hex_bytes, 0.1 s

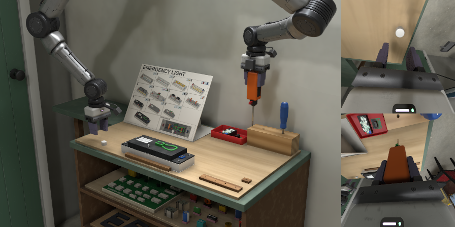R 309 448 1651, 0 100 0, 78 0 -63, 42. L -303 664 1736, 0 100 0, -64 0 -77, 44. Base. Camera 737, 0 33 95, 100 1 0

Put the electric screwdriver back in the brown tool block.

86D82E800800800800A8E8007FA800800800800896800800800
